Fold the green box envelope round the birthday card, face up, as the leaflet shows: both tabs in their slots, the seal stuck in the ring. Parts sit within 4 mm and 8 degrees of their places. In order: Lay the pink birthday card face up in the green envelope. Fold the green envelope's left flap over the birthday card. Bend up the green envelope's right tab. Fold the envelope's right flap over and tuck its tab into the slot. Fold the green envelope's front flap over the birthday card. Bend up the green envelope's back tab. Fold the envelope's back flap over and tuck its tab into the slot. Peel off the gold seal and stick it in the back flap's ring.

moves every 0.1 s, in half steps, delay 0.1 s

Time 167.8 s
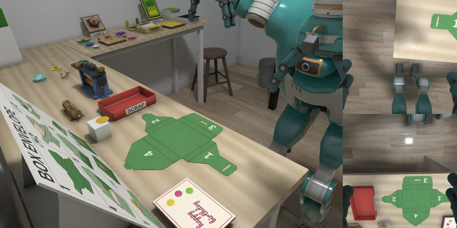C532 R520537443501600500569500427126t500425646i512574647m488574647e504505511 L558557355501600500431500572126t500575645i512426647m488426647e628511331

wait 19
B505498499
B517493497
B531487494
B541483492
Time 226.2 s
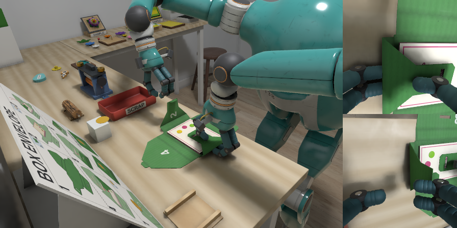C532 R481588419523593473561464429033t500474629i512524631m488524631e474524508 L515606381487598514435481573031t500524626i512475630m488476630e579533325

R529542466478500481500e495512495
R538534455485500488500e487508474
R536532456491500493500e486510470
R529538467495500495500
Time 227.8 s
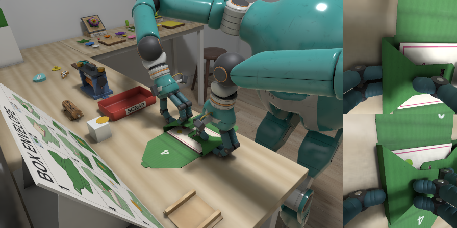C532 R494602404532586461556449435033t500474630i512524631m488524631e469529497 L515606381487598514435481573031t500524626i512475630m488476630e579534325

hold
hold
L500500500500500500500
L500496498505500505500
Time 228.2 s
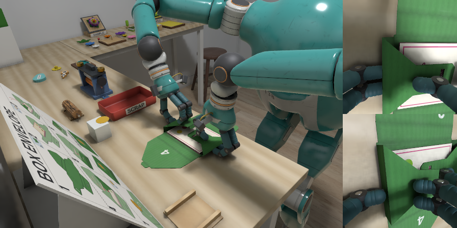C532 R494602404533586461556449435033t500474630i512524631m488524631e469529497 L515606381487598514435481573031t500524626i512475630m488476630e579534325

L501494496509500507500
L498494498509500507500i500502499m500502499
L496494501509500509500
L495498505509500507500t500500501i500501500m500501500
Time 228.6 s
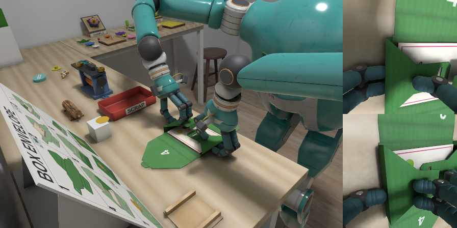C532 R494602403533586461556449435032t500475630i512524631m488524631e469529497 L515605381482596520436473572030t500524628i512477630m488477630e583535323

L495498505507500505500
L495498505
L497500504502500502500t500501500
Rt500500499
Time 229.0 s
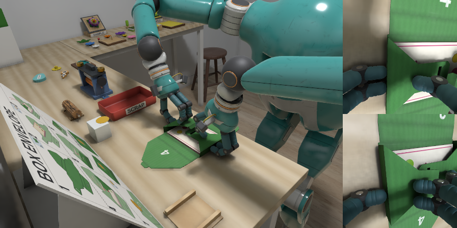C532 R494602404533586461556449435032t500475630i512524631m488524631e469529497 L514605382479595524437468571030t500524629i512477630m488476630e584536321

Lm500501500
Li500500501
hold
Lm500500499
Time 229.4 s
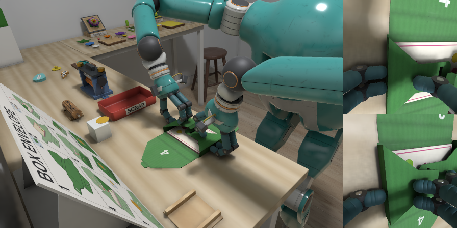C532 R494602404533586461556449435033t500474629i512524631m488524631e469529497 L514605382478594524437467570031t500525629i512477631m488477631e585536321

Lt500500501m500500499
L500500502m500500501
R500500500506502503500t500500501 L498498502i500500499m500500501
R500502498509502507500 L498498502
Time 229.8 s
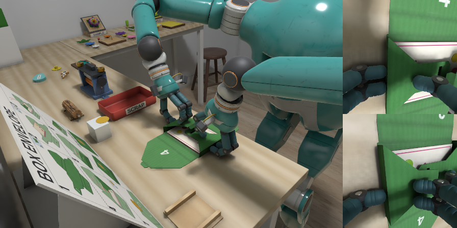C532 R494602404532587463556451433033t500474629i512524631m488524631e469528496 L514605382478595524437467571031t500525630i512476631m488476631e584536321

R500502498509502509500
R500502498509502507500t500501500 Li500501500
R500502498505500505500
R500500498503500504500 Lm500501499
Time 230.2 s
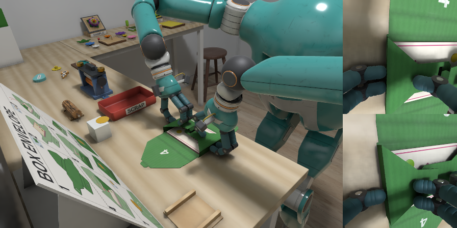C532 R494603403527591467558458430033t500474630i512524631m488524631e469527493 L513604382478594524437467570032t500525630i512476631m488476631e584536321

R502500498504500503500
R503502496504500503500
R501502496504500503500
R500500498504500503500
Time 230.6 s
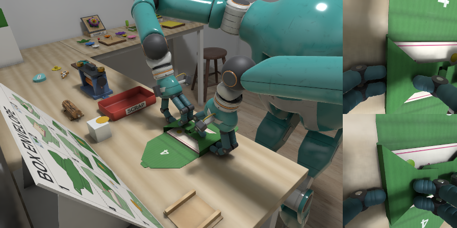C532 R494603403525592470559461429033t500474630i512524631m488524631e468527491 L513604382478594524437467571032t500525630i512476631m488476631e584536321

R500500500504500503500
R500502500503500504500t500501499
R502502498503500504500
R502502498505500505500
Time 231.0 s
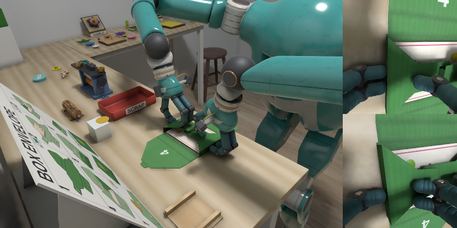C532 R494603403522593472560464428033t500474630i512524631m488524631e468526489 L513604382478594524437467570031t500525630i512476631m488476631e584536321

hold
R500502500504500503500
hold
R500500500t500501500
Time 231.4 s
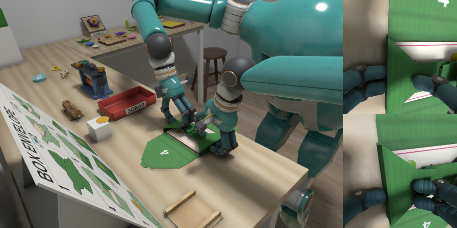C532 R495603403520595475561468427033t500474629i512524631m488524631e468526487 L513604382478594524437467570031t500525630i512476631m488476631e584536321

hold
hold
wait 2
L500498502
hold
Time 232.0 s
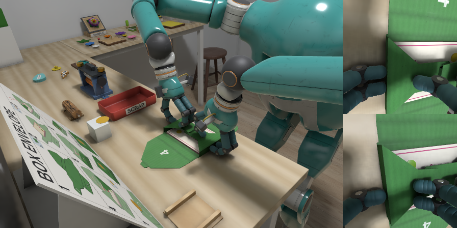C532 R495603403520595476561468427033t500474629i512524631m488524631e468526487 L513604382478594524437467570031t500525630i512476631m488476631e584536321

hold
hold
Rt500502500
R498500502502500502500
hold
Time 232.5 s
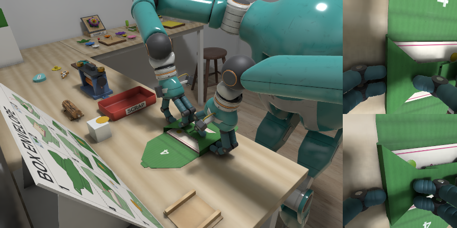C532 R495603403520595476561468427033t500474629i512524631m488524631e468526487 L513604382478594524437467570031t500525630i512476631m488476631e584536321

R500502500502500502500t500501500
hold
hold
Lt500501500i500499500m500499500
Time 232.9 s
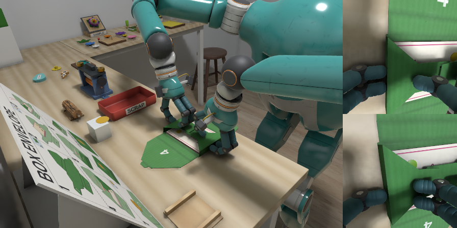C532 R494603403519595477561470427032t500475630i512524631m488524631e468526487 L513604382478594524437467570031t500525630i512476631m488476630e584536321

R500504500t500499500
R500500500
hold
hold
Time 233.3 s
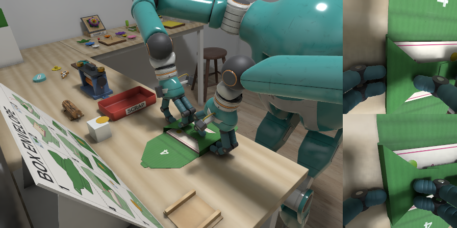C532 R494603403519595477561470427033t500475630i512524631m488524631e468526486 L513604382478594524437467570033t500525630i512475631m488475631e584536322

Lm500501500
hold
hold
hold
R500500502
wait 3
R498502500
R498506500
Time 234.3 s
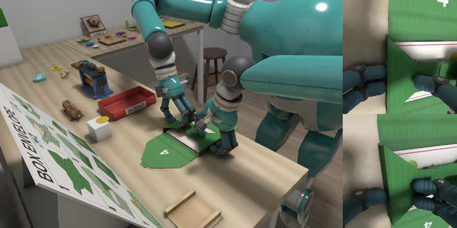C532 R494604404519595477561470427033t500474630i512524631m488524631e468526487 L513604382478594524437467571033t500526630i512475631m488476631e584536322

R500510500
R500512500
hold
hold
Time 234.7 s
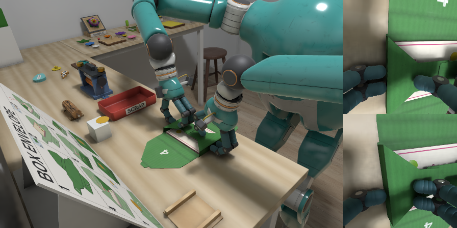C532 R494604403519595476561469427032t500474630i512524629m488524630e468526487 L514604382478594524437467571033t500526630i512475631m488476631e584536322

R500510502 L517490496502484500500
Ri500501502m500501501 L533480494502466500500t500502500i500498500m500498500
L542478506502446500500
Rm500501502 L542484518504432501500
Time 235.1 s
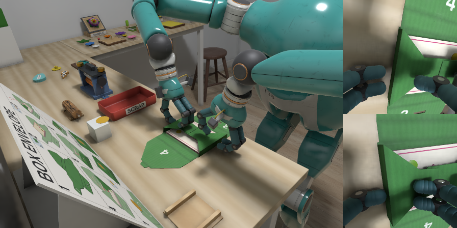C532 R494604403519595476561469427032t500474630i512524629m488524630e468526487 L519601382472594519422466553035t500527630i512474631m488475631e589533320

Ri500501503 L541486524504424501500
L541488526506422501500e484478514
L539490527506420503500e469480522
Ri500501503 L535494527504422501500e454486530
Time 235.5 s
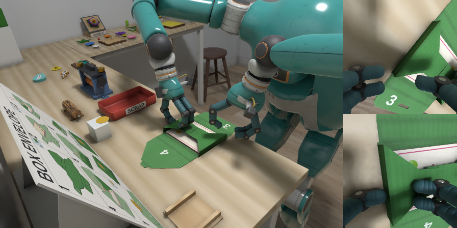C532 R494604403519595476561469427032t500474630i512524630m488524630e468526487 L527599387465593505407464509037t500527630i512473631m488474631e588529321

L528500532504422503500e436498540
Ri500501503m500502502 L520506535503422504500e424504552
L515510538503420504500e417506566
R500510502 L513512538501420504500e418508574
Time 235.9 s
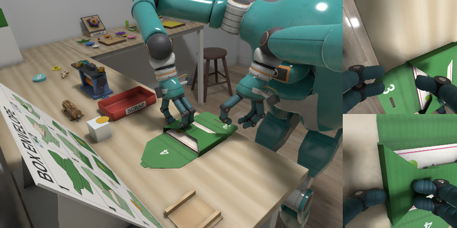C532 R494604403519595476561469427032t500474630i512524630m488524630e468526487 L533599393464592485419461455037t500528630i512473631m488474631e575528329

L511514538501422504500e425514579
L511520536501424504500e436520574
Ri500502503 L505532523499444504500
R500508500 L501542510500468502500
